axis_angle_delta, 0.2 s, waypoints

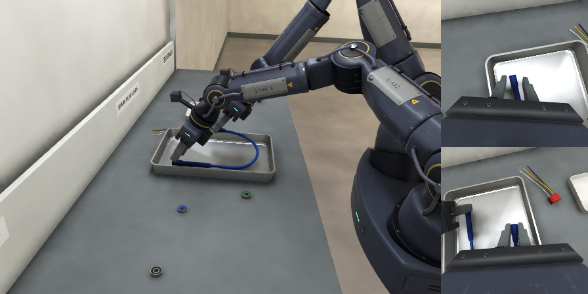R 570 -233 922, 59 2 -81, 3 -100 0, 15. L 641 -85 893, 50 -5 -87, -12 -99 0, 34. Base. Camera 341 737 1358, 19 -87 -45, -97 -24 4

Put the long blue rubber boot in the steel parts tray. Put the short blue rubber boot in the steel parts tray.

right position: -0.1 -0.1 -1.9; gripper: 0.0
left position: -1.4 0.1 4.2; rotation: -0.79 -0.59 0.17 0.3
base: 0.0 0.0 0.0
